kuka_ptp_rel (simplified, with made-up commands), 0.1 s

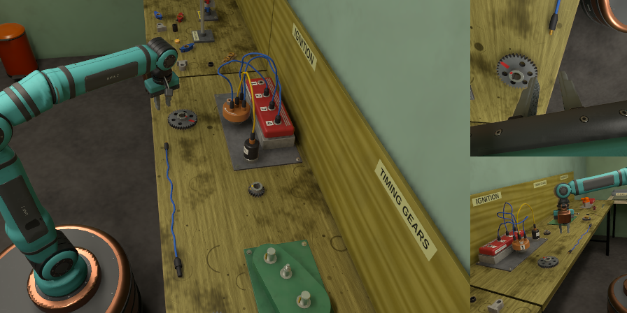R joints -34 -5 101 8 82 -82, 501 334 997, -6 13 -99, -91 -42 0, 30. Camera 513 -836 1884, 16 69 -71, 98 -19 3

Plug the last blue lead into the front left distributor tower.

PTP_REL {A1 2.20, A2 -0.77, A3 1.38, A4 3.54, A5 -0.62, A6 -0.59}
